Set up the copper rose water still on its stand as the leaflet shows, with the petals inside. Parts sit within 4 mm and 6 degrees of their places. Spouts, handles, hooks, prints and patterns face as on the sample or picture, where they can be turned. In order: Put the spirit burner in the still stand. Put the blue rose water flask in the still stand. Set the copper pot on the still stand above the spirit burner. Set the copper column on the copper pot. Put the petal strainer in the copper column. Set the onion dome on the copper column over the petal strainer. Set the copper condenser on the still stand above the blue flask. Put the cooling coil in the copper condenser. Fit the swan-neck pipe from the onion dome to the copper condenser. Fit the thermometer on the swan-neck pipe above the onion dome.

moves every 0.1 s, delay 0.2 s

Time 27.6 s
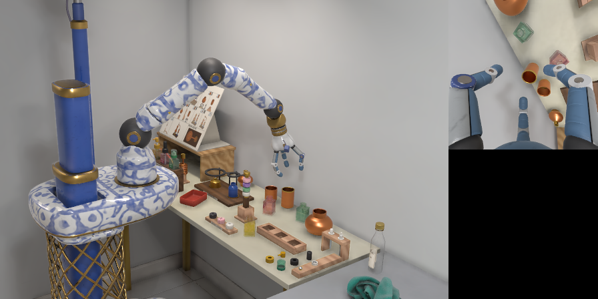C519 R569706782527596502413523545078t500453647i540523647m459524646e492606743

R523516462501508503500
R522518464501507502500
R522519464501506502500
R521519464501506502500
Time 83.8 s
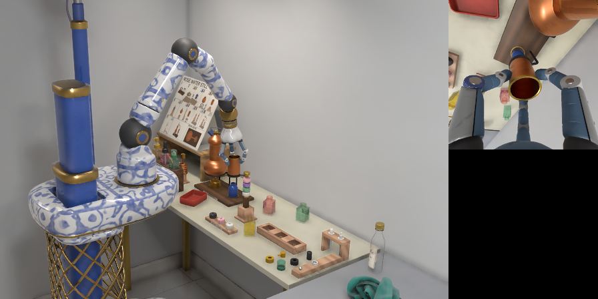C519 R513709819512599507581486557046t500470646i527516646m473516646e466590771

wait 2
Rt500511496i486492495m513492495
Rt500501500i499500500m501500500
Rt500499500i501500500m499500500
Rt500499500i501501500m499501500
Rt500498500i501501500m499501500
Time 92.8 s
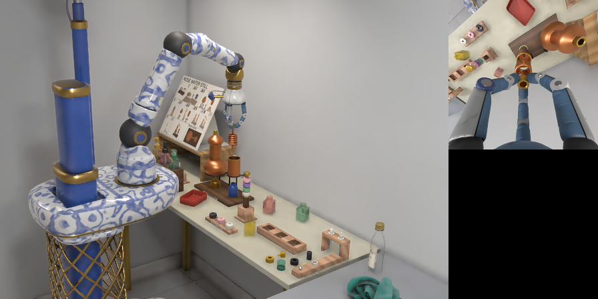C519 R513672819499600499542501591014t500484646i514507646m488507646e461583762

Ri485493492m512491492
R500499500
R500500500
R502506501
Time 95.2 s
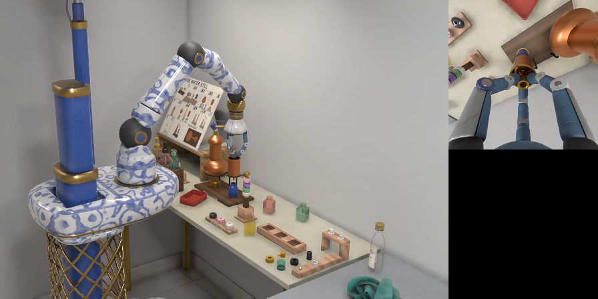C519 R514702820499600499542501591014t500485646i513508646m487507646e471592769

Rt500499500i501500500m499500500
R500499500t500499500i501501500m499500500
Rt500498500i501501500m499501500
Rt500498500i501501500m498501500
Rt500495500i504503500m494503500
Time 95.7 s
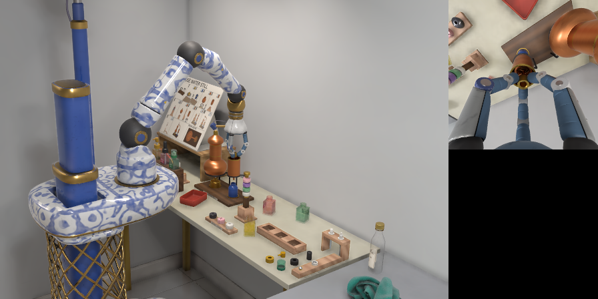C519 R514701820499600499542501591019t500482646i515509646m485508646e471592769

Rt500493500i506503500m493504500
hold
Ri504502500
Rt500498500m498502500
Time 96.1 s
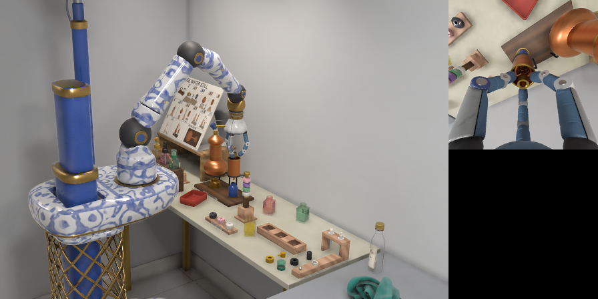C519 R514701820499600499542501591033t500475646i521512646m479512646e471592769

R500499499t500495500i505503500m495503500
R500498499
R500491500
R500483500
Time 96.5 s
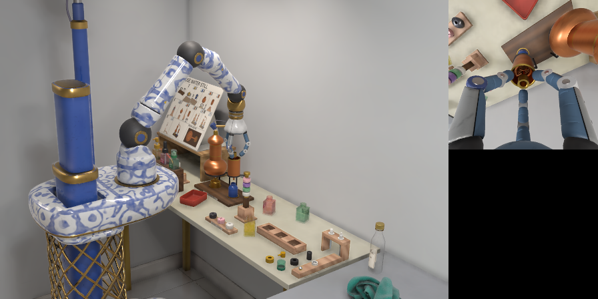C519 R514701820499600499542501591043t500471646i525515646m475515646e471592769

R500474500500501500500
R499466501500502500500
R492460508500505500500
R484456516500508500500
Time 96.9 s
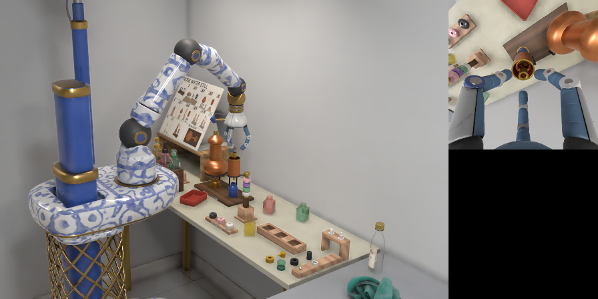C519 R513688820499600499544501590044t500470646i526515646m474515647e467588766

R475464526499508500500
R468474534499507500500
R463484539500506500500
R461491539500506500500
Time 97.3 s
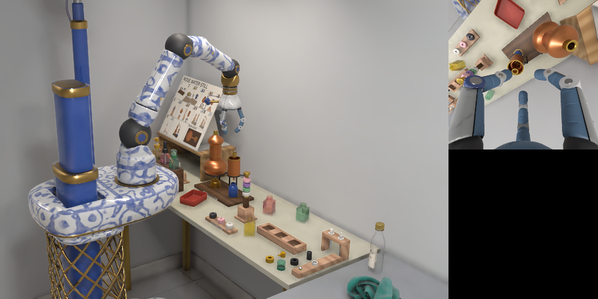C519 R502675832500600499554501584044t500470646i526515646m474515647e460585768

R460495540500505500500
R461498540500505500500
R461501540501505500500
R461504540501505501500
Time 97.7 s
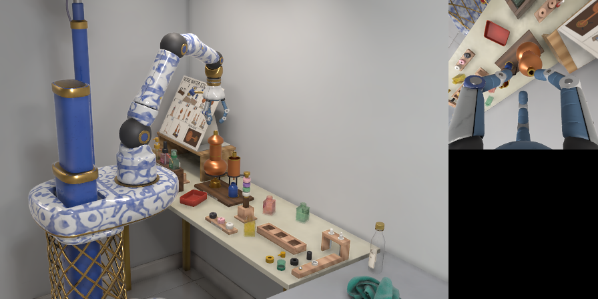C519 R486673849500600498561501580044t500470646i526515646m474515647e455586777

R462507539500505501500
R463511539500506500500
R463515538501506500500
R464518536501506500500
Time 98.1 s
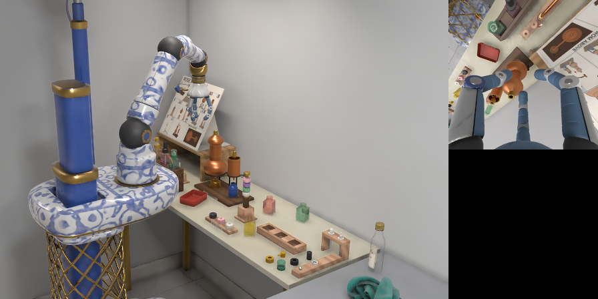C519 R472676864500600498566502575044t500470646i526515646m474515647e452592789

R467521533501506500500
R471524530501505500500
R474526527501505500500
R474528526501505500500
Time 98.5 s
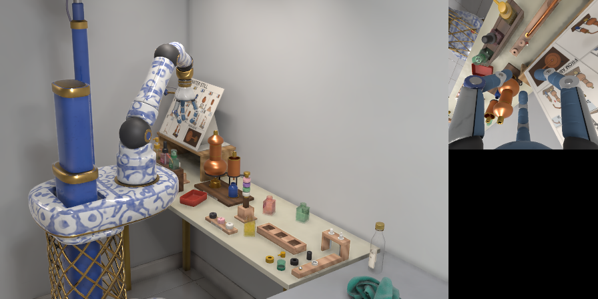C519 R457685878500600498572501569044t500470646i526515646m474515647e447601801

R475530525501505500500
R477533524501505500500
R479535522500505500500
R479536521500504500500
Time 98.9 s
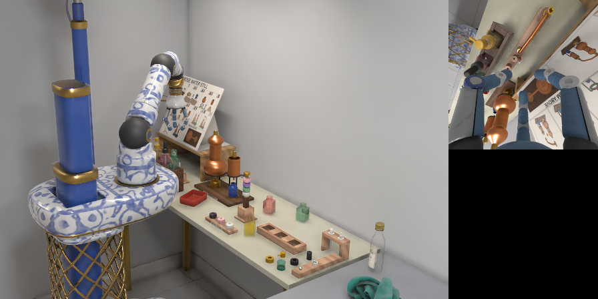C519 R447697889501600498577501564044t500470646i526515646m474515647e442613811

R481534519501504500500
R483531518501504500500
R488522513501503500500
R492514508
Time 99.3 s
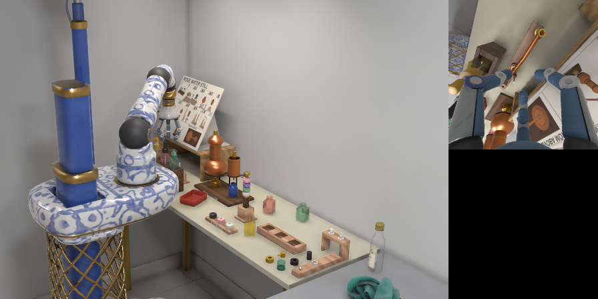C519 R438713898501600498581501558044t500470646i526515646m474515647e436629819

R497506503
hold
hold
R500499500
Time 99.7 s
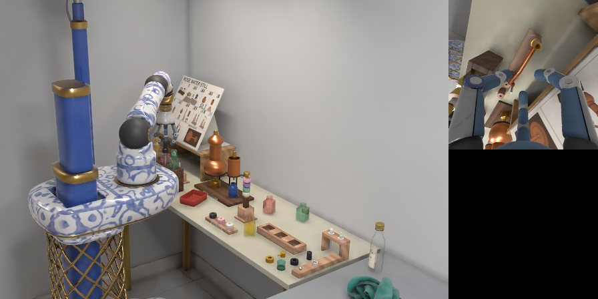C519 R437716899501600499582500558044t500470646i526515646m474515647e435633821

hold
R500501500t500502500i499499500m502499500
R500506500t500504500i496498500m504498500
R499513500500501500500t500504500m504498500
R499518500t500504500i496498500m504498500
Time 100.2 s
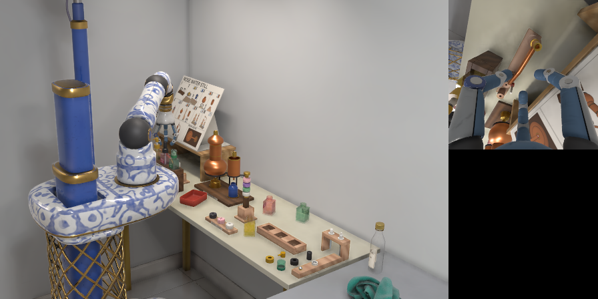C519 R437718899501600499582500558039t500473646i524514646m476514647e435633821

R499520501t500504500i496498500m504498500
R499517501t500504500i496498500m504498500
R499512500t500504500i496498500m504497500
R500507500t500504500i496498500m504497500
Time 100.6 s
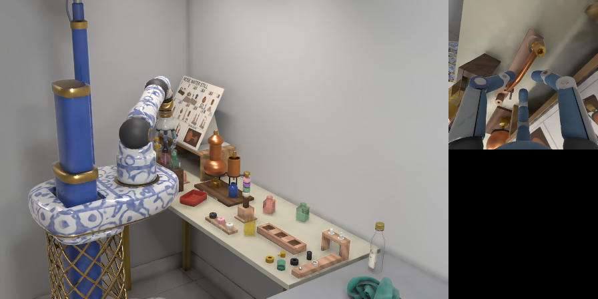C519 R436725900501600499582500557029t500478646i520512646m481511647e435638822

Rt500504500i496498500m504497500
Rt500504500i496498500m504498500
Rt500504500i496497500m505498500
Rt500504500i496497500m505498500
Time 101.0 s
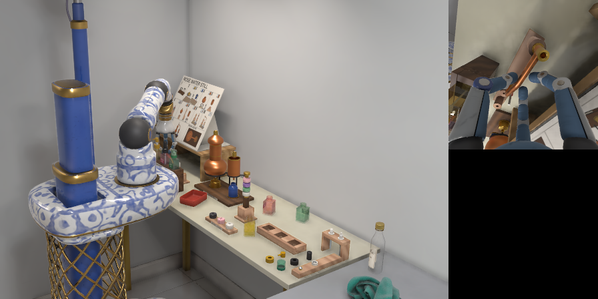C519 R436727900501600499582500557019t500482646i515509646m485508647e435639823

Rt500499500i496497500m500499500
Ri498499500
Rt500510495i490494494m511493493
Rt500521490i480488486m523487485
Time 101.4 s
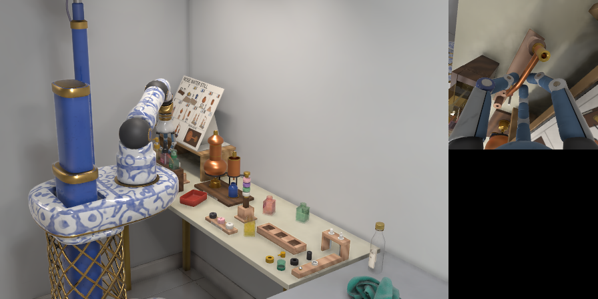C519 R436726900501600499582500557016t500482647i512507647m487508647e435639823

Rt500526485i473484477m529483477
Rt500525485i479484481m521484482
Ri478485481m522484481
R500499500
R500492500
R500484500
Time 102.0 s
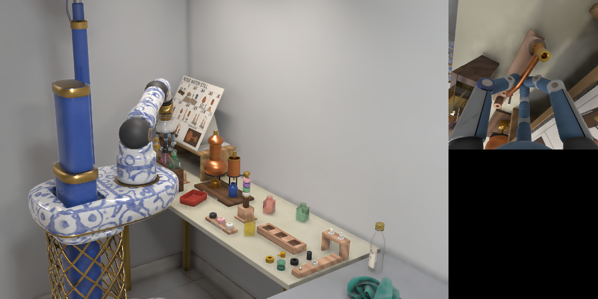C519 R436727900501600499582500557004t500485646i506506643m495506643e435639823

R500477500
R500473499
R500464499
R500457499
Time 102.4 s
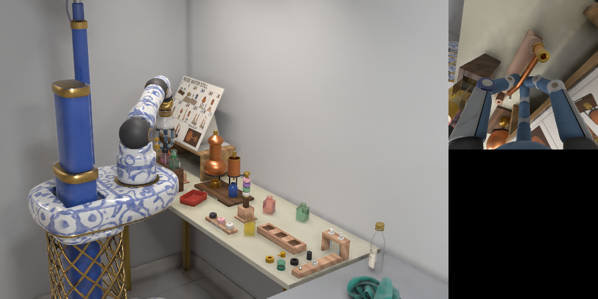C519 R436720900501600499582500557004t500485646i506506643m496506643e435634821

R500450499
R500447498
R502445494
R505446490
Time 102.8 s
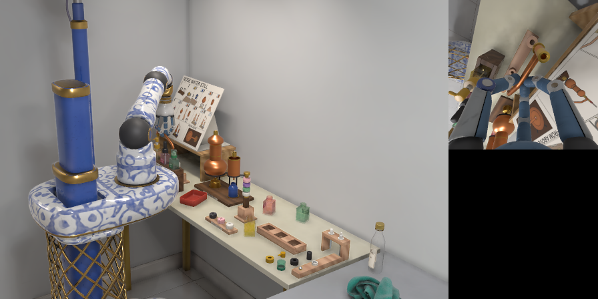C519 R436701900501600499582500557004t500485646i506506643m496506643e434626819

R508448483e506469483
R511453476e510462476
R516461467500500499500e513454468
R519471460
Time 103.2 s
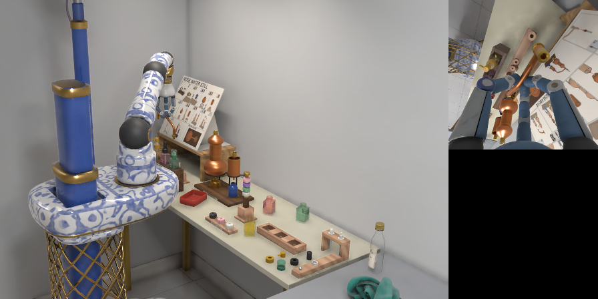C519 R439676893501600499582500557004t500485646i506505643m496506643e436612811

R522481453
R525491451
R528497452
R531499454
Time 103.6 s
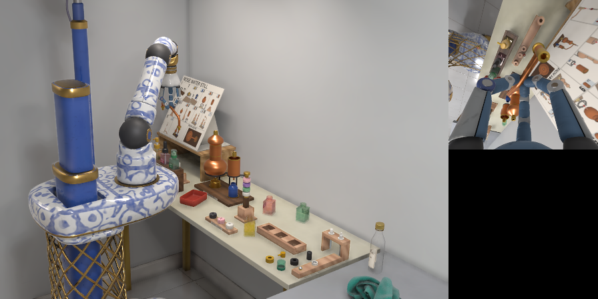C519 R447668877501600500582499557004t500485646i506505643m496506643e441593794

R536500456
R539500460
R542499465
R544499469
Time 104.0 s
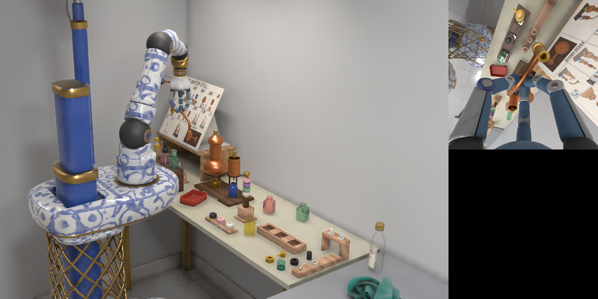C519 R461667858501600500582499557004t500485646i506505643m496506643e444584779

R548500473
R551500476
R552501479
R551502481
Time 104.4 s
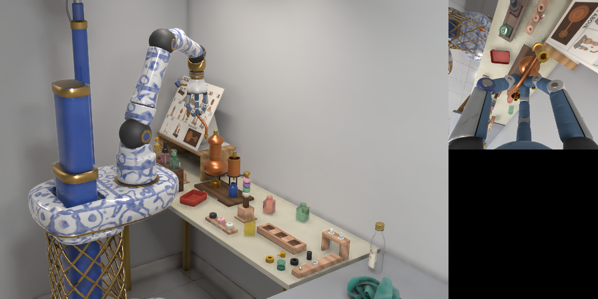C519 R480667845500600500582500557004t500485646i506505643m496506643e449582773

R548505482
R543510484
R530512489
R516512494
